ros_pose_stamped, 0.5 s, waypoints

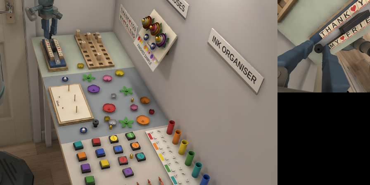R 480 155 918, 1 0 -100, -95 -32 -1, 31. Base. Camera -222 -1349 1886, 54 57 -62, 79 -60 13
pose: {position: {x: 0.4796, y: 0.1554, z: 0.9176}, orientation: {x: -0.813, y: 0.582, z: -0.002, w: 0.003}}
gripper: {position: 0.0313}
base: {forward: 0.0000, left: 0.0000, turn_left: 0.000}

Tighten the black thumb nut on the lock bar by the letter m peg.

pose: {position: {x: 0.4905, y: 0.1469, z: 0.9172}, orientation: {x: -0.992, y: 0.128, z: -0.003, w: -0.002}}
base: {forward: 0.0002, left: 0.0000, turn_left: 0.000}
